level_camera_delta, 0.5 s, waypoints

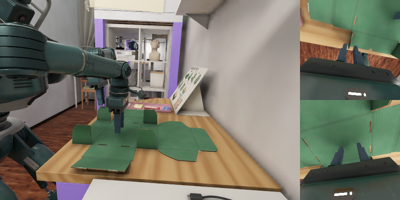R -103 243 577, 0 100 1, -5 1 -100, 42. L -214 192 735, 11 99 0, -6 1 -100, 20. Base. Camera 285, 1 23 97, 100 -5 0

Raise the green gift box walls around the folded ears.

R502527500500500500558 L501526500 B500500500
